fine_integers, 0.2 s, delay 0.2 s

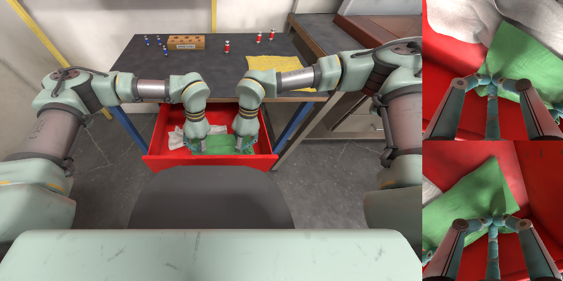R 408 -126 697, -22 0 -98, -84 -50 19, 3, tips 0 -9 144, 7 5 143, -8 6 143. L 399 43 696, -22 0 -98, 85 -50 -19, 0, tips 0 7 144, 10 -6 144, -5 -3 143. Base. Head 0 55. Camera 106 -9 1186, 56 1 -83, 0 -100 -1
40805,-12552,69730,26076,-15073,-2895,257,0,-897,14447,739,466,14312,-840,569,14325,39867,4303,69647,-26103,-15099,2876,13,0,692,14422,1020,-597,14352,-480,-261,14300,0,0,0,-17,9609

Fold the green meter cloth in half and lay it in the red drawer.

40109,-12546,69299,25881,-14940,-3416,0,0,175,13866,-356,-212,13522,355,-222,13524,39064,4313,69271,-25869,-14962,3391,0,0,-369,13817,-276,110,13553,719,432,13483,-11,-1,-3,-13,9608
